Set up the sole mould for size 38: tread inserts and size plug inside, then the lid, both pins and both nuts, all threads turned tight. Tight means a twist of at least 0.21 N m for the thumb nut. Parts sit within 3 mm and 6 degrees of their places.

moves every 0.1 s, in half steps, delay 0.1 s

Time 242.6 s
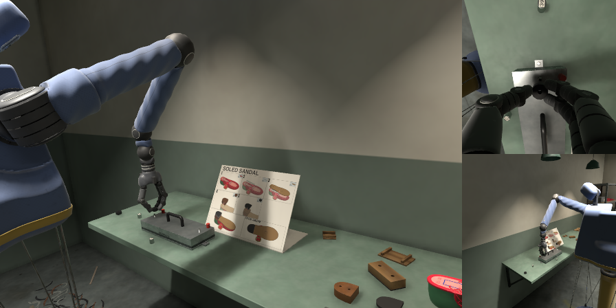C512 R402629614501600501575499566020t500477676i515519678m485520678e456461567

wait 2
R494502505
R487508510
R484512515
R485510514
R490506507
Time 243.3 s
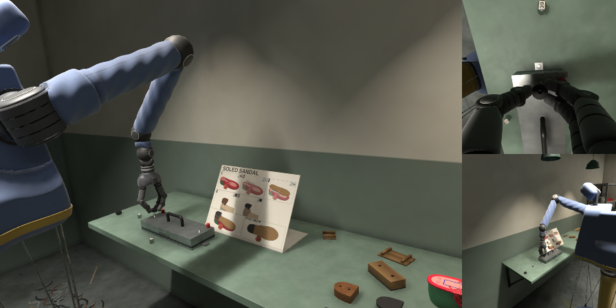C512 R400631617501600501575499566020t500477676i515519678m485520678e454463570

R496504502
R497504500
R497504500
R497504500
R498506499
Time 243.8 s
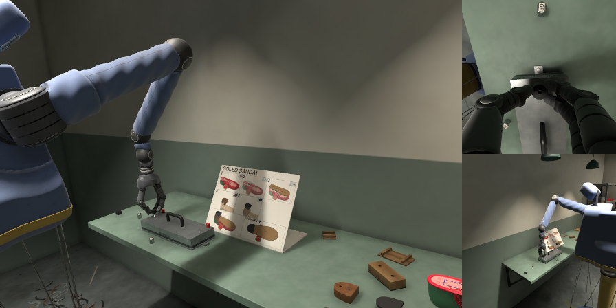C512 R399633617501600501575499566020t500477676i515519678m485520678e454465570

R498506499
R497506500
R497506500
R496506499
R496504499
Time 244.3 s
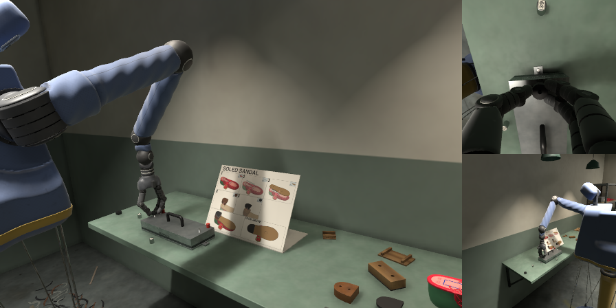C512 R399635617501600501575499566020t500477676i515519678m485520678e454467571

R497500500
Rt500508498i500495499m500491497
Rt500509497i500494498m500490496
R497498500500504500500t500512496i500492497m500488496
R497498500499526502500t500513496i500491497
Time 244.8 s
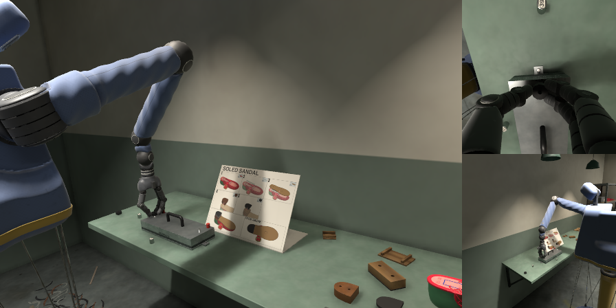C512 R399635617501600501576499565019t500478676i515519678m485520679e454467571

R497500500499554502500m500487495e547548480
R498500499499580502500t500513495
R498500499500598500500t500512495
R497500500500606500500
R497498500500606500500
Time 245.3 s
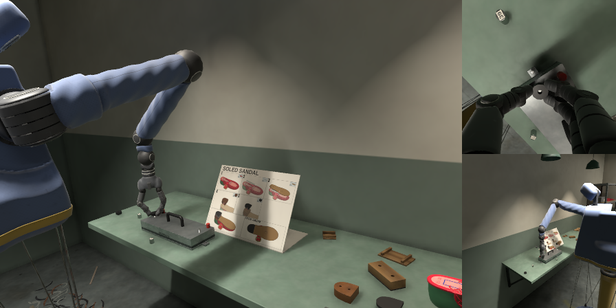C512 R399635618500600500600500500019t500478676i515519678m485519678e464478566

R498500499500606500500t500514495i500491497
R498500499498606499500i500490497m500487495
R498500499498606499500t500515495e520542490
R498498499500606497500m500487495
R500498497501604498500
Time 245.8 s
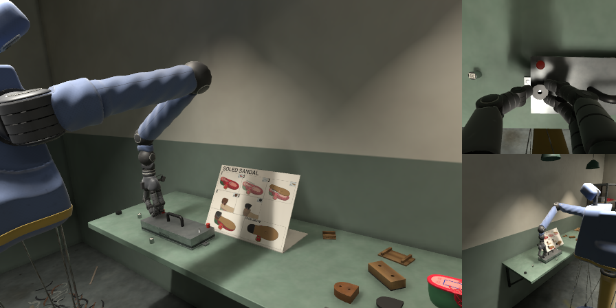C512 R400635618500600500558500419019t500478676i515518678m485519678e471489563

R500500497500602500500
R500500497500602500500e516538489
R500500497498602499500t500514495i500492497m500488496
R498500496498602499500
R498500496498602499500
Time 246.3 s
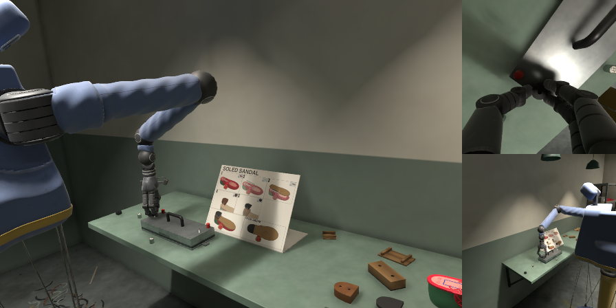C512 R400635618500600500471500404019t500478677i515518678m485519678e475499559

R498500496501598498500e509534492
R498500496501592498500e508520493
R498500496500592500500e502510497
R498500496498596499500
R498500496498600499500
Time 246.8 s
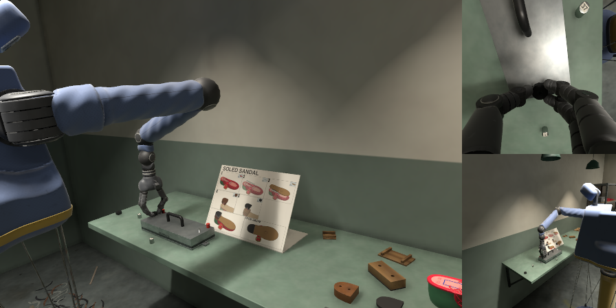C512 R400635618500600500408500460019t500478677i515518678m485519678e477504558

R498500496500602500500e513534490
R496500495500602500500
R496500495500602500500
R495500496500602500500e506532492
R495500496498602499500
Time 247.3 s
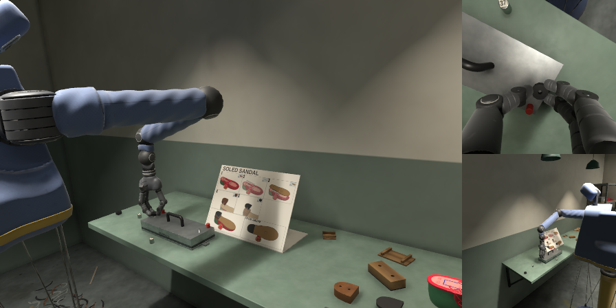C512 R400636617500600500412500548019t500478676i515519678m485520678e480512555

R495500496498602499500t500512496
R495500496500602497500
R494500498501602498500e502530494
R496500499500602500500
R496500499500598500500e504510495
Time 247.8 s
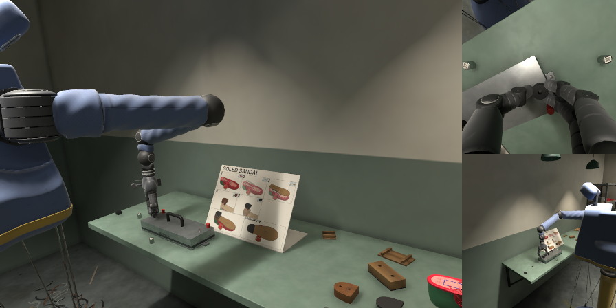C512 R400636617500600500485500599019t500478676i515519678m485520678e480519554

R497500498500584500500e497470508
R496500499498566499500i500492498e493462512
R496498499498536499500
hold
Rt500511496m500488496
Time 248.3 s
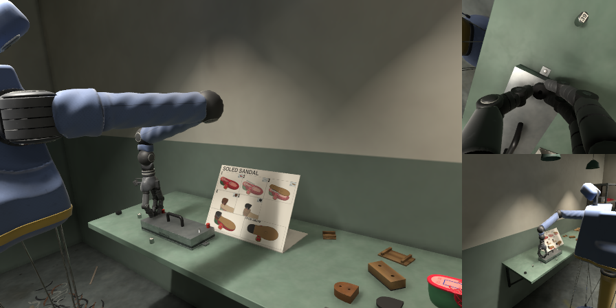C512 R399636617500600500533500595019t500478676i515519678m485520678e479515555

hold
Rt500507497i500495498m500492497
R500496497500498500500t500502500i500499500m500498500
R500492497500488500500t500499500i500501500m500501500
R500486497500464500500t500498500i500502500m500502500
R498484499500438500500t500496500i500503500m500503500
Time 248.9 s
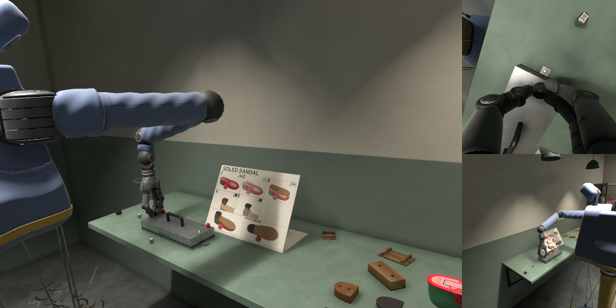C512 R399635617500600500527500596022t500477677i515521679m485522679e480513555

R498486499500416500500i500502499m500503499e497466508
R498490499500404500500t500498500e494460508
R497494500500400500500
R500494503500400500500i500501500m500502500
R499500502500398500500m500501500e492476507
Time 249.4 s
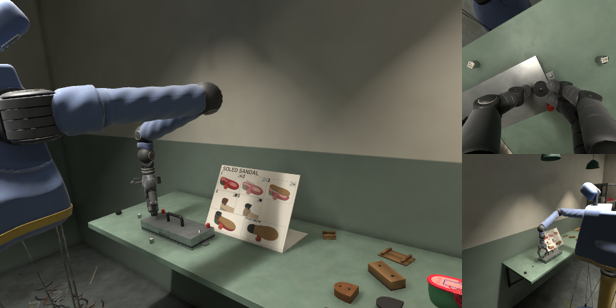C512 R400633617500600500451500587028t500474677i515524678m485525678e478505557

R499498502500398500500
R499496502500398500500e492466507
R499496502500400500500
R497496500500398500500e488464509
R496500499500398500500m500499500
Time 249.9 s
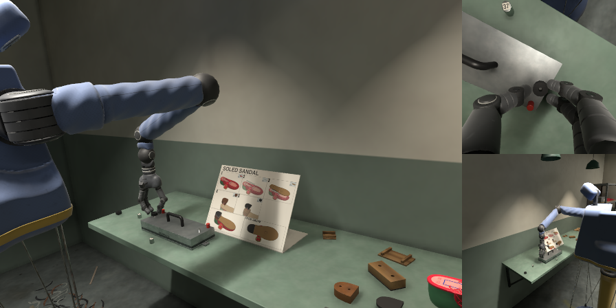C512 R400633617500600500401500514029t500474677i515524678m485526678e475496559

R498496503500398500500
R497498500500400500500e484468511
R497498500500400500500
R496496502500398500500
R497498500500396500500e483470510
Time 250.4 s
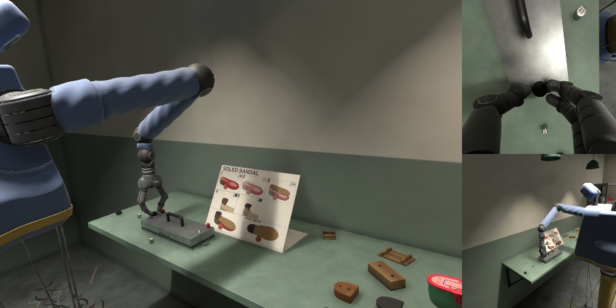C512 R400633618500600500428500430028t500474677i515524678m485525678e471488562

R496496502500396500500
R496498499499394502500e479464512
R496496499500394500500
R496496499500394500500
R494498498500394500500e476468512
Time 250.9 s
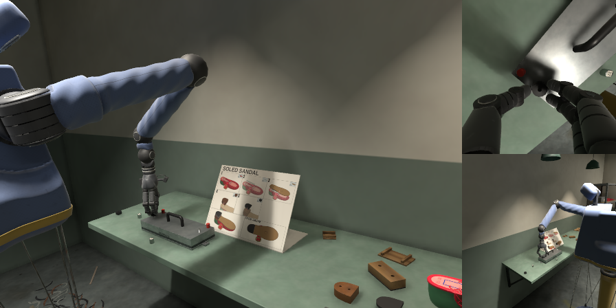C512 R400633618500600500515500401028t500474677i515524678m485525678e465478565

R496498499500394500500
R496498499500394500500e470464513
R497498498499394502500
R497496498499396502500e469464512
R497496498500396500500
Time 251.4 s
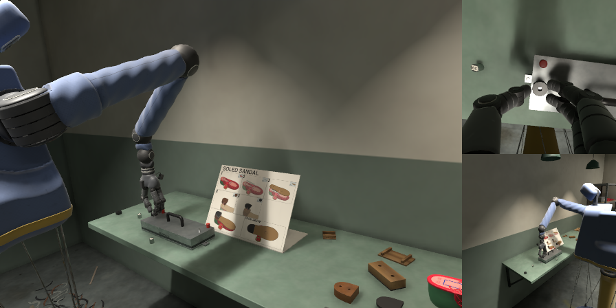C512 R399633618500600500589500455028t500474677i515524678m485525678e457468569

R497498498500394500500
R497502498500394500500e464470515
R498502499502396501500
R498506499500410500500e503510502
R498510499500428500500e539548492
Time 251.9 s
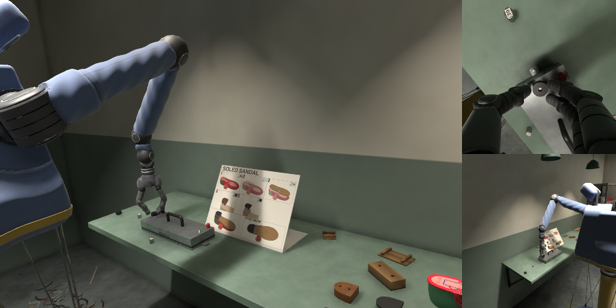C512 R399634617500600500589500545028t500474677i515524678m485525678e450461572

R500508500499458502500e540546490
R500502500e518522496
hold
hold
hold
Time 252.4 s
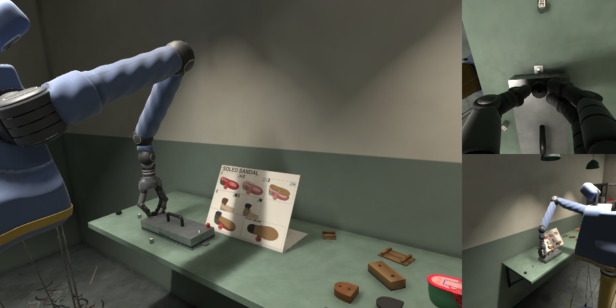C512 R399635617499600500575501566028t500474677i515524678m485525678e454467571

hold
R498500499t500505500i500496500m500495500
R498500499501502498500
R497498500501504498500t500505500i500495500m500495500
R497498500500508500500t500501499i500499500m500499499
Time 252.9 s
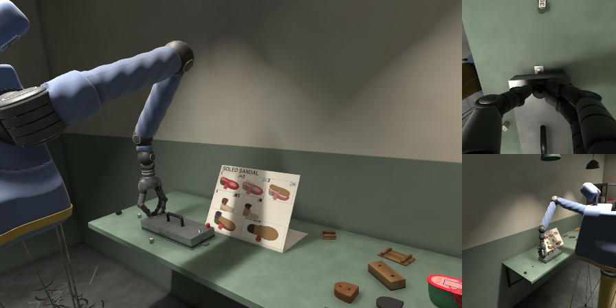C512 R399635617500600500576500565023t500477677i515522678m485522679e454467571

R497498500500528500500t500511496i500493498m500492497
R496498499500550500500t500520492i500486495m500485494e547552480
R497498500500576500500t500523490i500484493m500483493
R499498502500596500500t500520491i500485494m500484494
R499498502500604497500
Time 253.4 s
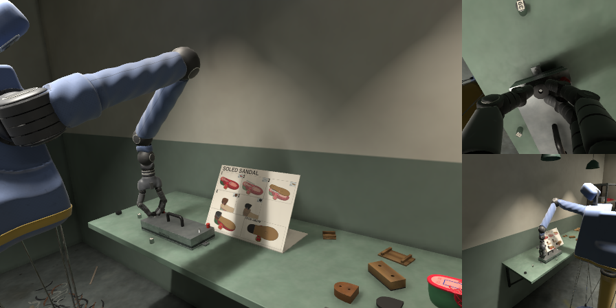C512 R399636617499600500596501528018t500479676i515520677m485520677e463477567

R497496500500606497500t500519492i500486495m500485495
R497498500501608498500m500486495
R500498500500608500500
R500498500500606500500e521542488
R500498500498604499500
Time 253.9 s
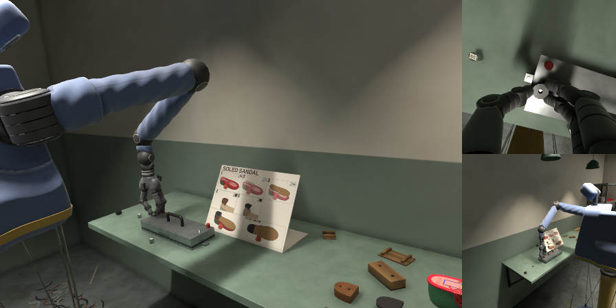C512 R399636618499600500578501438018t500479676i515520677m485519677e470488563

R500496497500602497500
R500498497501602498500e521536486
R500498497500602500500
R500498497498602499500
R500498497498602499500e512538491
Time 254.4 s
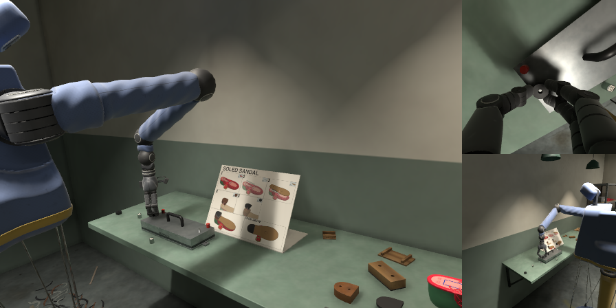C512 R400636618499600500498500400018t500479676i515520677m485519677e475497560

R500498497500602497500
R499498494500598500500
R499498494500594500500e509518492
R499498494498592499500e500506500
R496498495498594499500
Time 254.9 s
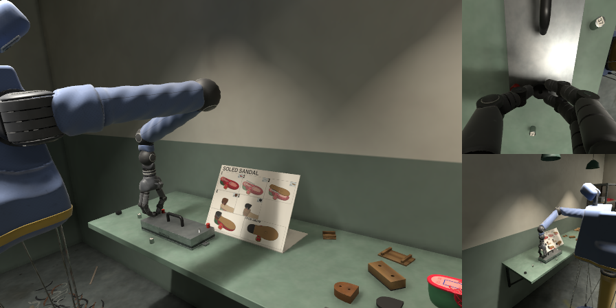C512 R400636618500600501421500438018t500479676i515520677m485520677e477503558

R496498495498600499500e509530492
R496498495500602500500t500518493m500487496
R496498495500602500500
R496498495498602499500e505532494
R495498496498602499500
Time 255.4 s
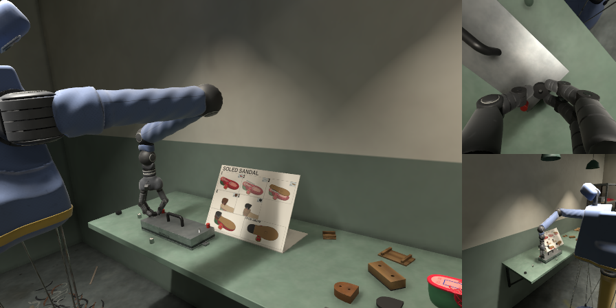C512 R400636618500600500403499523018t500479676i515520677m485520678e479511556

R494498495500602497500t500517493i500487495
R495498496501602498500e507530490
R495498496500600500500t500516493
R494498498500600500500t500516494m500487496
R494498498498602499500e501528496
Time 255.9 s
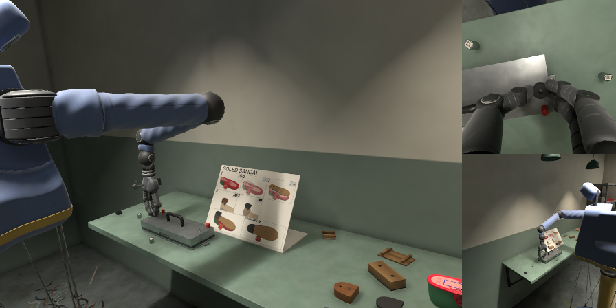C512 R400636617500600500459500591018t500479676i515520678m485520678e481519553

R494498498498598499500e501508498
R496498499500586500500e497468508
R496498499500566500500t500515494i500488496m500488496e497464508
R496498499500536500500
hold
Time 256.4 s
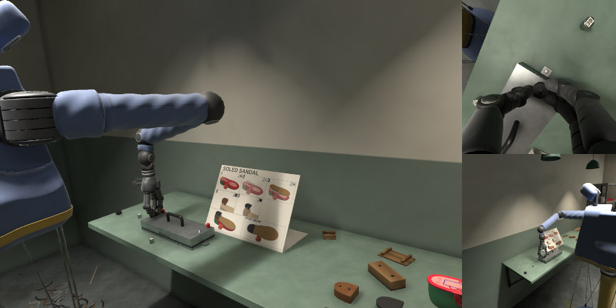C512 R400636617500600500531500595018t500479676i515520678m485520678e480515555

hold
R498496499500498500500t500514495i500489497m500490497
R498494499498492499500t500506498i500495499m500495499
R498490499498470499500t500499500i500500499m500501500
R498486499500444500500t500498500i500501500m500502500e498476503
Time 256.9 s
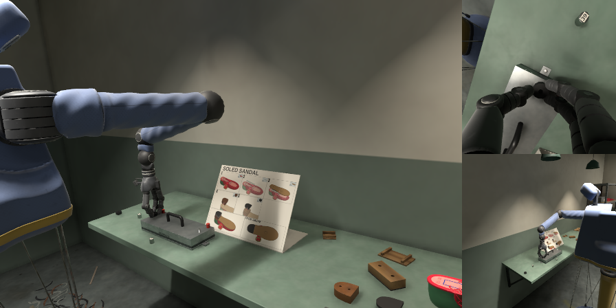C512 R400635617500600500528500596020t500479677i515521678m485520678e480514555

R498484499500420500500t500497499i500502499m500503499e500466503
R497486500500406500500i500502499
R498494499499400502500t500498500i500502500m500502500
R500492503499398502500m500502500e496464505
R502500501500398500500t500499500e491466508
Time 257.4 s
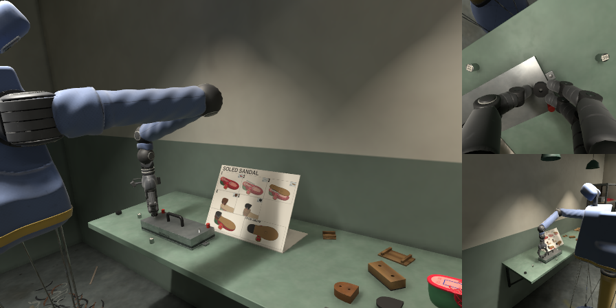C512 R400633617500600500454500589026t500475676i515524678m485524678e479506556

R496498502500398500500t500499500
R497498500500400500500e492472507
R499496502500400500500
R499496502500398500500
R497498500500398500500e488470509
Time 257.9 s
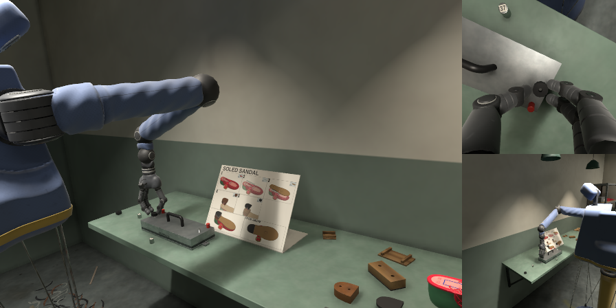C512 R400633617500600500402500518028t500474676i515525678m485525678e476497559

R497498500500400500500
R497496500500400500500e486466509
R496498502499398502500
R496498502500398500500e486464509
R497498500500398500500
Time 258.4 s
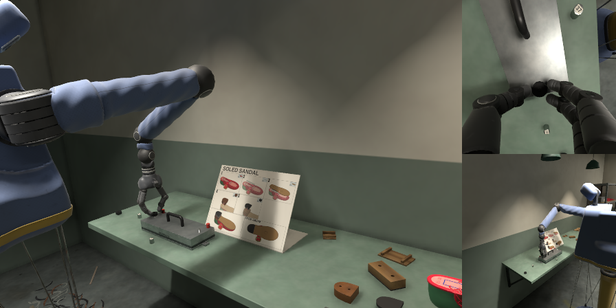C512 R400633618500600500426500433028t500474676i515525678m485525678e471488562

R496496502500396500500
R496498499500394500500e479466512
R496496499500394500500
R496496499500394500500
R494498498499394502500e476466512
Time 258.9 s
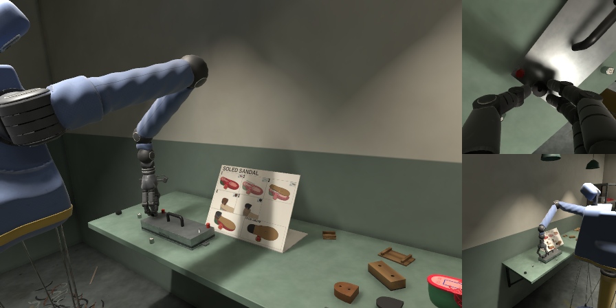C512 R400633618500600500511500401028t500474676i515525678m485525678e465479565

R496498499499394502500
R496496499500394500500
R497498498500394500500e470464513
R497498498500394500500
R497496498500394500500
